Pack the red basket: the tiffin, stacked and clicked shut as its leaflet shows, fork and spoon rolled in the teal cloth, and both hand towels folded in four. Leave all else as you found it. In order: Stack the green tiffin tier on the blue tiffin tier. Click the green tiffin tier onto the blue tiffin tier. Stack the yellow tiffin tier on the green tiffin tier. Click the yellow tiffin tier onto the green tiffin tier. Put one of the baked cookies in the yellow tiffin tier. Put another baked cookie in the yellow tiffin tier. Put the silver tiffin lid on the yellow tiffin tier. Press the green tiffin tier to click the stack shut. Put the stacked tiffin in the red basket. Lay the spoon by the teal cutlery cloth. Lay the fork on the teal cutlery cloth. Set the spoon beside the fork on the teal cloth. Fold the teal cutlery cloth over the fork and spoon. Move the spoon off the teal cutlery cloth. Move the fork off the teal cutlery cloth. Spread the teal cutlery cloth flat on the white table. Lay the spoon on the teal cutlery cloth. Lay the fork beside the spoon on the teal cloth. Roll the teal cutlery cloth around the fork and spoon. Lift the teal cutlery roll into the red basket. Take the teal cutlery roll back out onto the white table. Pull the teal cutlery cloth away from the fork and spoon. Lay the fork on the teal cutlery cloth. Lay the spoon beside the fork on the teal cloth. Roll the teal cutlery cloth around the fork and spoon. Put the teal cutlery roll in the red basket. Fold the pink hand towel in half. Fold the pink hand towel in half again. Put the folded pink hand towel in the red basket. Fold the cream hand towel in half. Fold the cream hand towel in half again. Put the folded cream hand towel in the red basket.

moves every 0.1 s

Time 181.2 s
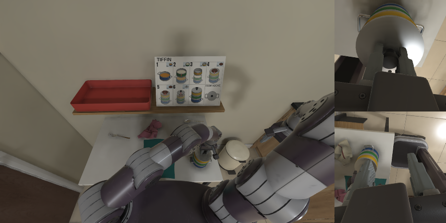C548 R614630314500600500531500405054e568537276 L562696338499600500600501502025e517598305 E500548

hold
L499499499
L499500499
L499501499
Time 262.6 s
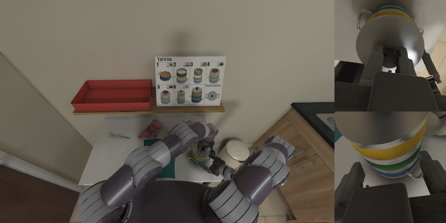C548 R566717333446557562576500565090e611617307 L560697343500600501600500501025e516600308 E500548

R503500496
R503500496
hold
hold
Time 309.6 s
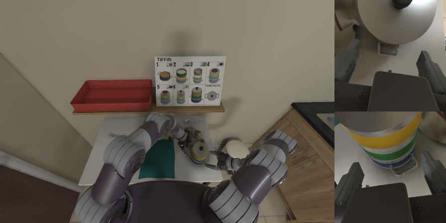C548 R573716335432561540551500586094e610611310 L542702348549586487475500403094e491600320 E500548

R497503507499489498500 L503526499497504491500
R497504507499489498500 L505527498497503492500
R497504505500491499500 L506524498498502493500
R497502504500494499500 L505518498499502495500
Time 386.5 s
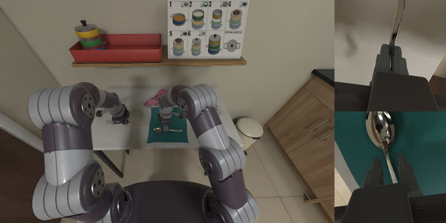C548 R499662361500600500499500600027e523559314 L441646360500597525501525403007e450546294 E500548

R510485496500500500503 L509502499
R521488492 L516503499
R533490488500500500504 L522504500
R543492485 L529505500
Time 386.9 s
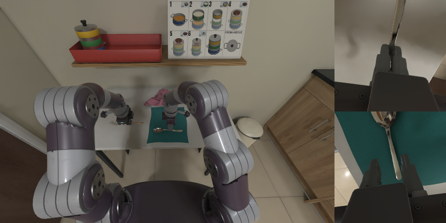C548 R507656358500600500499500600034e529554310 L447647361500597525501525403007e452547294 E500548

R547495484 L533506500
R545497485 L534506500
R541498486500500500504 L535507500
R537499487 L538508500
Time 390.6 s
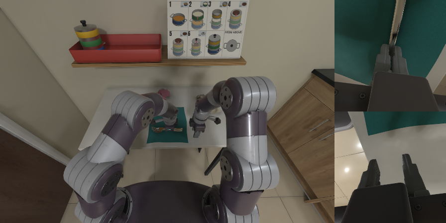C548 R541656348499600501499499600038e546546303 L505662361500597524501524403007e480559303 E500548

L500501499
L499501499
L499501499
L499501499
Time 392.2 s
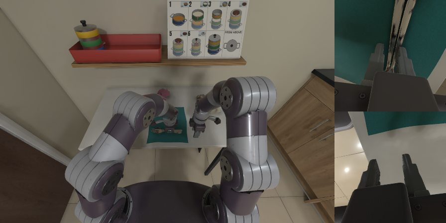C548 R541656348499600501499499600038e546546303 L505664361500597524501524403022e481560304 E500548

hold
hold
R500499499500500499503 L499494499500500500503
R499499499499500499505 L498489498499500500507
R498499499 L496484497498500501500
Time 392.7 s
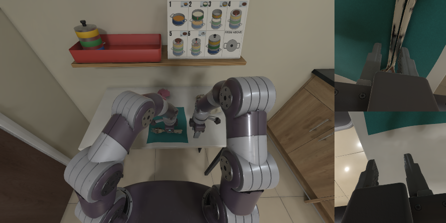C548 R541656348500600500499500600043e546546303 L504662361500597524501524403029e480559304 E500548

R497500499 L493484496497500501505
R496500499 L489488493496500500500
R494501499500500500504 L483495490495500500505
R491502499 L475498487494500500500
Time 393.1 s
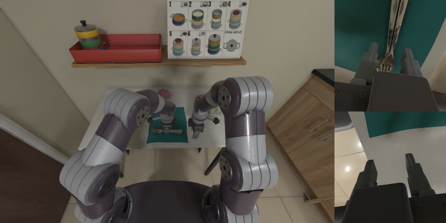C548 R540657348500600500499500600047e545546304 L500658358500598518501518402039e477555302 E500548

R488503499 L469499484493500500505
R487503499 L467499482493500500500
R486504499500500500503 L468499483494500500500
R487505499 L472501486494500500500
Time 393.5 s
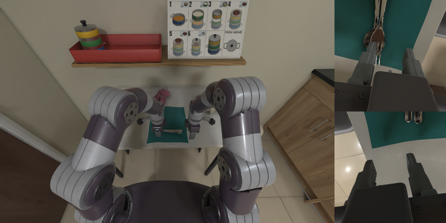C548 R535659348500600499499501600050e542548305 L487658351500600509501509400044e470552300 E500548

R488507499 L476504489495500501503
R488509499 L478508491496500501500
R489510499 L481511492496499501500
R491509499 L485512494497499500500
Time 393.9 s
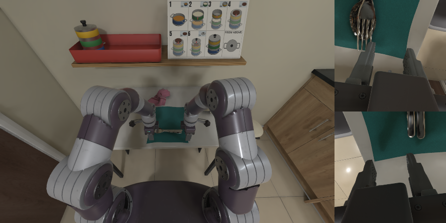C548 R530662348500600499499501600050e539550307 L478661348500600502501502400047e466552301 E500548

R493507499 L490509496498500500500
R496504499 L495504497
hold
hold
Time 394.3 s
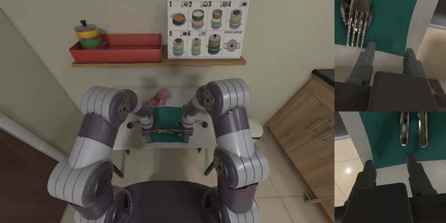C548 R528665348500600499499501600050e538551309 L475663346500600501501501400047e465554303 E500548

hold
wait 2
L500500500
hold
hold
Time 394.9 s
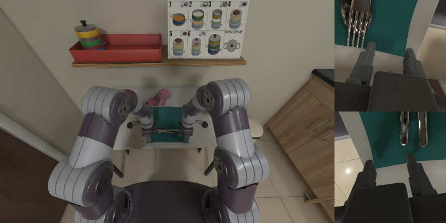C548 R528665348500600499499501600050e538551308 L475664347500600501501501400047e465554303 E500548

hold
R500503500501500500500 L501502500499500500500
R500506500 L501506500
R501508500e498503508 L500508500e501504503
R501507501 L500507500
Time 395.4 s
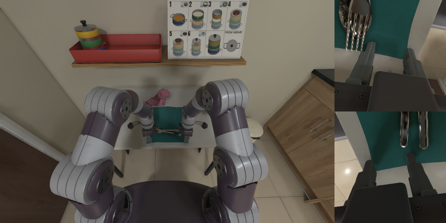C548 R528667348500600500499500600050e538552310 L476666347500600499501499400047e466555305 E500548

hold
R500501499 L500501499
hold
hold
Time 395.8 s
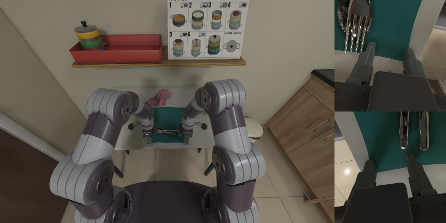C548 R528669348500600500499500600050e537553311 L476668347500600500501500400047e466557305 E500548

hold
R500500499 L500500499
R500501499 L500501499
R500502499 L500502499
R500502500 L500502500
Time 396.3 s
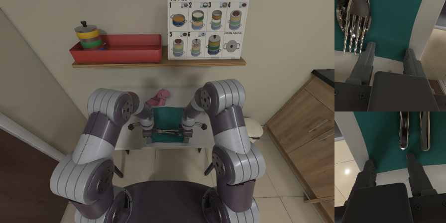C548 R528670348500600500499500600050e537554312 L476669347500600500501500400047e466557305 E500548

R500502500 L500502499
R500502499 L500502499
hold
hold
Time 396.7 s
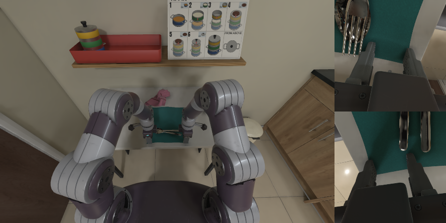C548 R528670348500600500499500600050e537554312 L476669347500600500501500400047e466558306 E500548

R500501499500499500493 L500500500500500500493
R500501500
R500501501500500500490 L500501501500500500490
R500502502501500500492 L500501502
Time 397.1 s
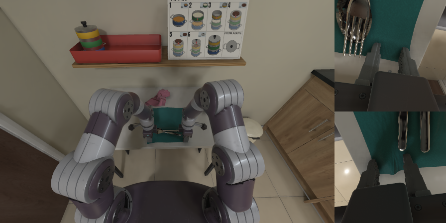C548 R528670349500600500498500600040e537555313 L476670348500600500501500400032e466558306 E500548

R500502503501500500490 L500502502500500500495
R500502503 L500502503
R501501503500500500490 L500501503500500500493
R501502503
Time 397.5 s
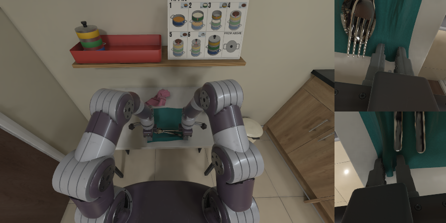C548 R528670350500600500498500600021e537555313 L476670349500600500501500400020e466559307 E500548

R500502503500500500491 L499502502499500500492
R500502502 L499502502
R500501502501500500494 L499502502500500500494
R500501503501500500494 L500502502500500500494
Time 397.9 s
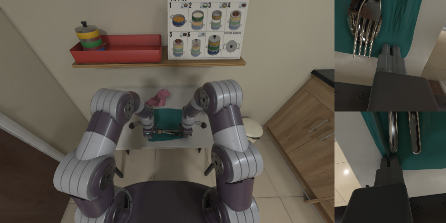C548 R528670351500600500498500600002e537555314 L476670350500600500501500400003e466559308 E500548

R501502502500500499495 L499501501
R501502502 L499502501500500500495
hold
hold
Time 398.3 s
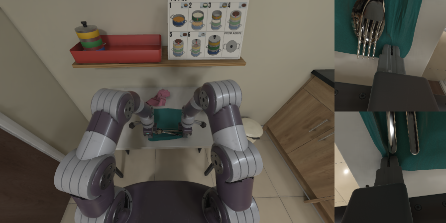C548 R528670352500600500498500600002e537556314 L476670351500600500501500400002e466559308 E500548

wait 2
R501499500 L499499500
R501496500 L499496500
R502491500500501500500 L498491500500500501500
R502487499 L498487499
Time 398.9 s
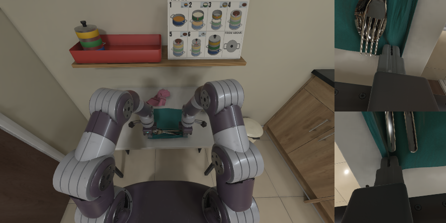C548 R528668352500600500499500600002e538555313 L475667351500600500501500400002e466558307 E500548

R502487499 L498486499
R502487500 L498487501
R502487502 L498487503
R502487504 L498488504
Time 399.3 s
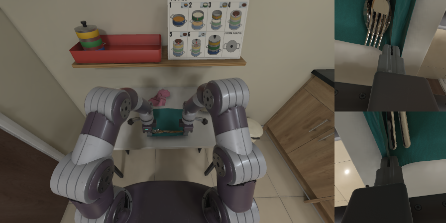C548 R528663353500600500499500600002e538552310 L475662352500600500501500400002e465556305 E500548

R502490506 L498490507
R502493508 L498492509
R502496511 L498495510
R502498512 L498497511
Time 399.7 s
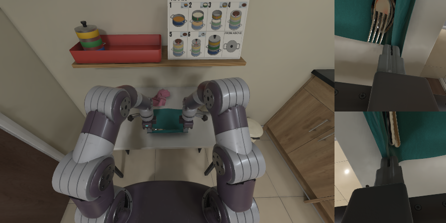C548 R528661356499600500499500600002e539552311 L475660355500600500501500400002e465555306 E500548

R502499512 L498498512
R502499512 L498499512
R502500512 L498500512
R502501511 L498500512
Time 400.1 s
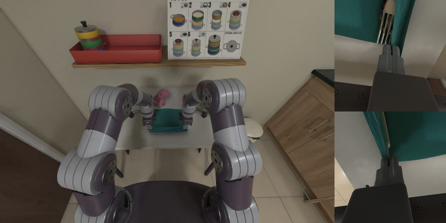C548 R528661362499600500499500600002e539554314 L475659360500600500501500400002e465558309 E500548

R502502508 L498500509
R502501506 L498500506
R502500503 L498500503
hold
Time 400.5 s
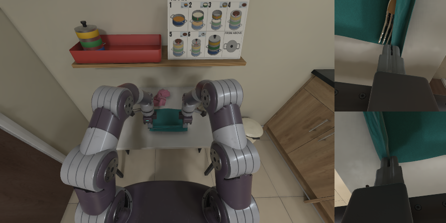C548 R528662364499600500499500600002e539556315 L475660364500600500501500400002e465559311 E500548

hold
hold
hold
R501500500499500499500 L498500500499500501500
R501501501498500499500 L498500501498500501500
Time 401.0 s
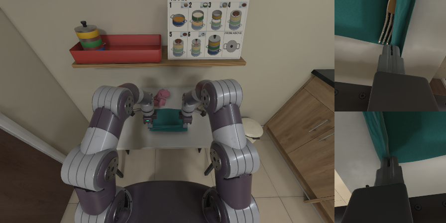C548 R528662365500600499499501600002e539556316 L475660364500600499501499400002e465559311 E500548

R500501503497500499500 L498501503497500501500
R500501505496500499512 L499501505497500501512
R501501506 L499501506497500501500
R501501507499500499524 L499500507499500501517
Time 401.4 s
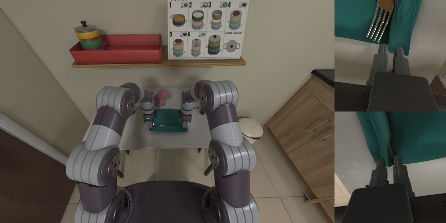C548 R528663367500600495499505600026e538559318 L475661366500600494501494400026e465562314 E500548

R500500509 L500500509
R500500510501500500511 L500500510501500500511
R500500511502500500500 L500501511502500500500
R500500512503500500505 L500501512503500500505
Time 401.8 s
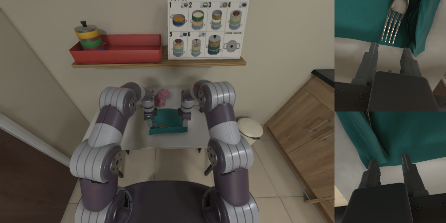C548 R528663372501600496499504600042e538562321 L475661371499600496501496400043e465564317 E500548

R501499513503500500500 L499499514503500500500
R502498514503500500503 L498498514503500500503
R503497512 L497496513
R505494510502500500503 L495494510502500500503
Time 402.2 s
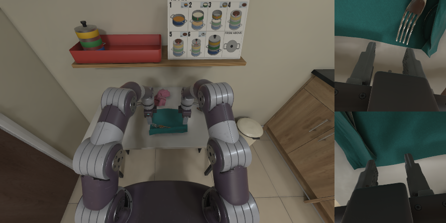C548 R529662377501600499499501600048e538564322 L474660377499600499501499400049e465566319 E500548

R509489508 L491490507
R511484506 L488487504
R511485502 L488487502
R510488500 L490489501
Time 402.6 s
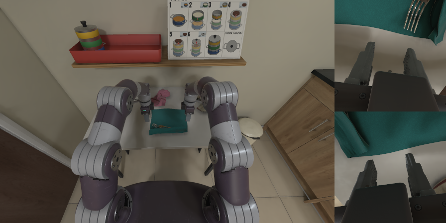C548 R533657380500600500499500600048e541562322 L469656379499600500501500400049e463565319 E500548

R506493499 L494493500
R502497499500500500503
hold
hold
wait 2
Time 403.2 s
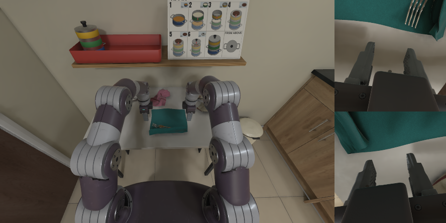C548 R534656380500600500499500600051e542561321 L468655379499600500501500400049e462564318 E500548

R502496500503498500500 L498497500503502500503
R504493501507496500503 L496495501507504499505
R504492501512495501500 L495493501511505499500
R503492501515493501500 L497492501515507499500
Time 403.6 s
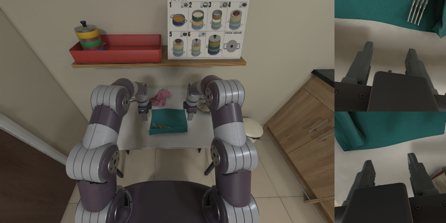C548 R535654380499600510494490599054e543558318 L467653379500600509497509400054e461561315 E500548

R502492502516493500500 L499492502517508499500
R501493503517493500500 L500493502517507499500
R499494503517493500500 L500494503517507500500
R499494503517493499500 L500494503517507501500
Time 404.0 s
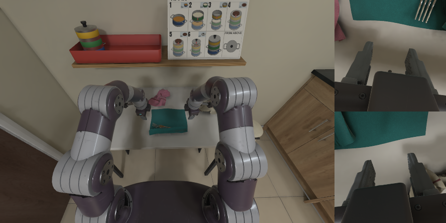C548 R536652382497594533484467593054e544552311 L467651381503594533486533407054e460555307 E500548

R500494502517493498500 L500494503517507501500
R499494502517493499500 L500494502517507501500
R498493502517493499500 L500494502517506502500
R500494502515495498500 L500495502515505502500
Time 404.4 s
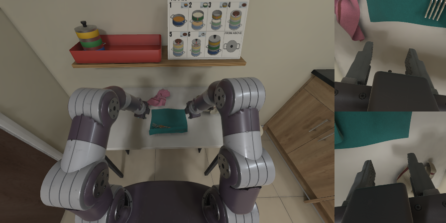C548 R536650383494583555475446580054e545549307 L466649382505584555477554419054e459553301 E500548

R501495502515495497500 L501495503515505502500
R501495503516495496500e500501498 L500494503516505503500e500500497
R499494502516494496500 L500494502516506503500
R499495501514492496500 L500496501515508504500
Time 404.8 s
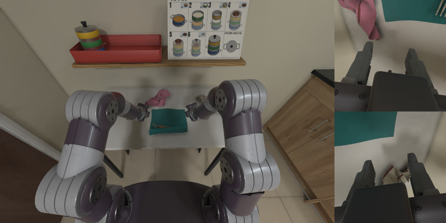C548 R536648385493572569467433566054e545550306 L466647384506572569470568433054e459553299 E500548

R498497500512489495500 L501497500512511505500
R497497500509486495503 L502497499508514506503
R497499498507484494500 L503499498506516506500
R498499496506484494500 L503500496506516506500
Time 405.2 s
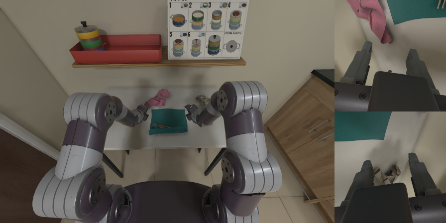C548 R535647385483560578450426546057e547551307 L467646384515560578451574453057e456555299 E500548

R498500495506484494500 L503500495506516506500
R497500494506483493500 L503499494506516506500
R497500493506483493500 L503500494506516506500
R497500493506484494500 L503500493507516506503
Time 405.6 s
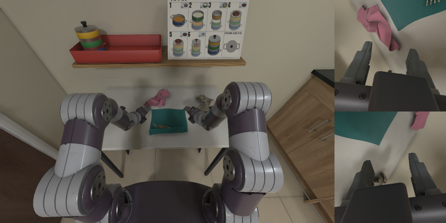C548 R534647383470555578434429525057e551553308 L468646382528556578436571472057e453556300 E500548

R497501493506484494500 L503501493507516506500
R497501493506484494503 L503501492506516507500
R497501492506484494500 L503501492506517507500
R497501492506484494500 L503501492506516506500
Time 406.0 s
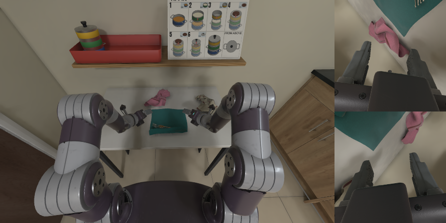C548 R533648380459552575426433506060e555555310 L469647379539553576426566492060e450557301 E500548

R497501492506484493500 L503501492506516506500
R498501492506484493500 L503501492506516506503
R498502492506484494500 L502502492506516506500
R498502492506484494503 L502502493506516506500
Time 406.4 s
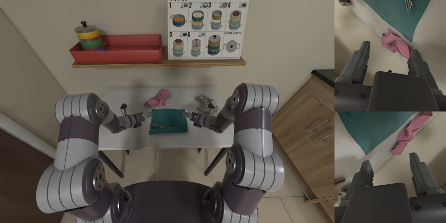C548 R532649377446551567421443479060e559556311 L471648376553550568420558519063e446559303 E500548

R497502493506484494500 L502501493507516506500
R497501493507484494500 L503501493507516506500
R496501493507484496500 L503501493507516504500
R496501492508484497500 L504501493508516503504
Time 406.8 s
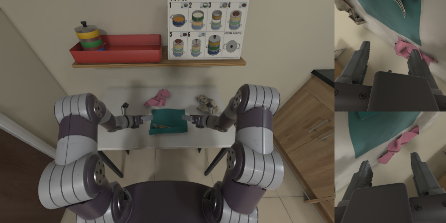C548 R530650374435549558424452456063e562559313 L472649373563549560423548542063e443561305 E500548

R496502493508484498500 L504501494508516502500
R496502493508483498500 L505502493508516502506
R495502493508483498500 L505502494508516502500
R495502493508484498500 L505502494509516502507
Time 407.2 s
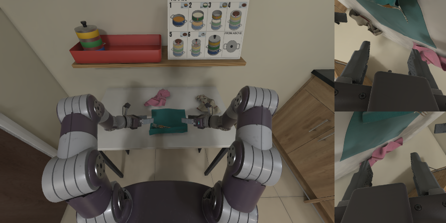C548 R529651372424546547436462433063e566563316 L474650371574546549434539564069e440565308 E500548

R494502493508484498500 L505502493509517502500
R494502492508484498500 L506502492508517502500
R494502492509484498500 L506502493508516502500
R494503493509484498500 L506503493508516502504
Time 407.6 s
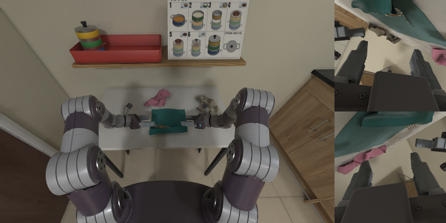C548 R526652369416543533453473416063e567566319 L476651368583543535451527583070e438569312 E500548

R493503493508484497500 L506503493508516502500
R493504492508484497500 L506503494508516502500
R493503492508484498500 L506503494508516502500
R493504492508483498500 L506504493508516502503
